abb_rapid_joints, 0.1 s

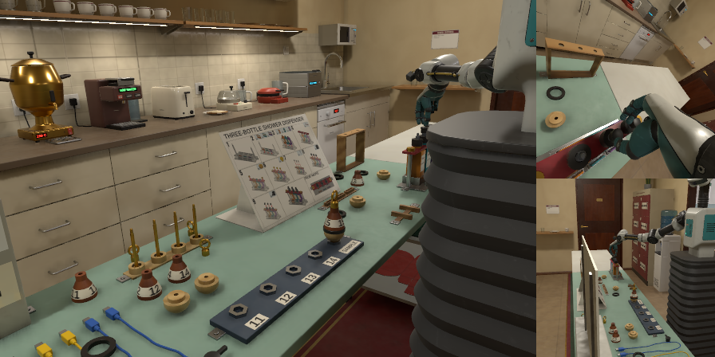R joints 33 53 45 29 -56 21, 424 -760 216, 0 0 -100, 62 -79 0, 33, tips 15 22 124, 23 70 125, 6 71 125, -10 41 65, -22 40 59. Torso joints 459. Base. Camera -50 712 459, 61 -74 -29, -78 -63 -3
MoveAbsJ [32.6,52.6,44.8,28.9,-55.7,21.3], vmax, fine, tool0;
g_MoveTo 33.4;
Set_thumb [15.3,22.5,124.2];
Set_index [23.3,70.5,125.2];
Set_middle [6.3,71.3,124.9];
Set_ring [-9.5,41.0,65.0];
Set_little [-21.6,39.6,59.1];
Set_torso [459.0];
Set_base [0.0,0.0,0.0];

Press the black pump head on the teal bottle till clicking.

MoveAbsJ [43.8,51.7,31.5,32.8,-51.7,2.2], vmax, fine, tool0;
g_MoveTo 33.7;
Set_thumb [15.2,22.5,124.2];
Set_index [23.3,70.7,125.2];
Set_middle [6.3,71.8,125.1];
Set_ring [-9.6,40.3,66.0];
Set_little [-21.4,38.8,59.4];
